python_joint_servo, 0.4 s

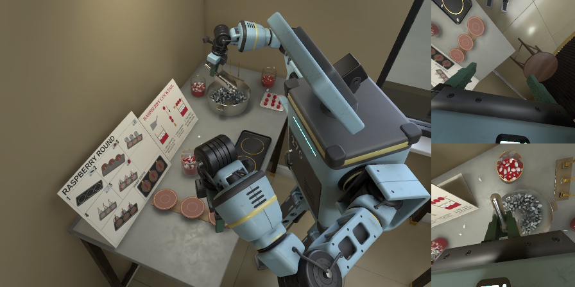R joints 107 112 -89 107 -97 87 39, 256 -655 1066, 15 -13 -98, -70 -72 -1, 15. L joints 114 35 -70 95 104 -116 65, 440 180 1249, 0 0 -100, 1 100 0, 110. Torso joints 501. Base. Camera 542 608 1970, -16 -66 -74, -98 22 1
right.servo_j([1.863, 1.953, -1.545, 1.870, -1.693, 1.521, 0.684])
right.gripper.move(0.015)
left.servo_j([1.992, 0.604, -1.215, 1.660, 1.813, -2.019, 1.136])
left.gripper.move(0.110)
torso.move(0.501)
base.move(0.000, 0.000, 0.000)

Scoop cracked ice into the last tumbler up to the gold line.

right.servo_j([1.816, 1.820, -1.554, 1.818, -1.529, 1.640, 0.947])
right.gripper.move(0.000)
left.servo_j([2.001, 0.604, -1.210, 1.662, 1.817, -2.023, 1.140])
torso.move(0.499)
